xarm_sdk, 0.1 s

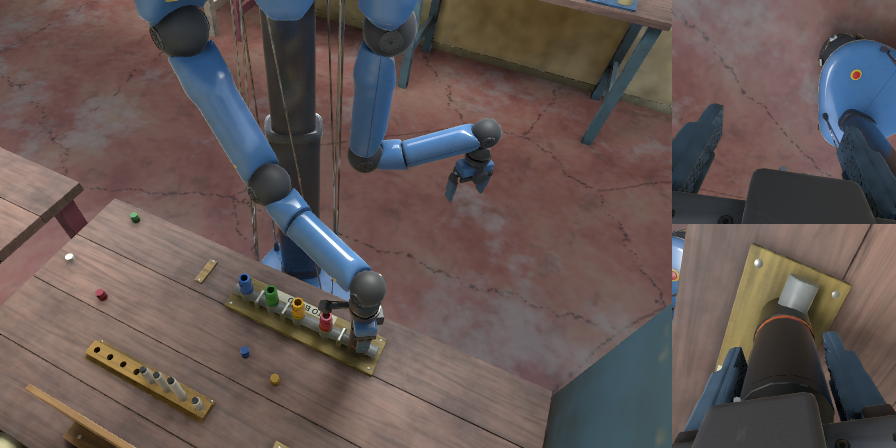R 519 148 95, 0 0 -100, 100 4 0, 62. L 105 500 142, 0 0 -100, 26 -97 0, 94. Base. Camera 981 23 1135, -61 7 -79, 7 100 3
right.set_servo_cartesian([518.6, 147.7, 94.9, -180.0, -0.1, 92.4])
right.set_gripper_position(558)
left.set_servo_cartesian([105.4, 500.1, 141.9, -179.9, -0.2, 15.1])
left.set_gripper_position(850)
base.move(0.0, 0.0, 0.0)

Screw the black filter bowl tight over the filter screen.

right.set_servo_cartesian([518.9, 147.7, 95.3, -180.0, -0.1, 117.9])
left.set_servo_cartesian([105.4, 499.9, 142.0, -179.9, -0.2, 15.1])
base.move(0.0, 0.1, 0.0)
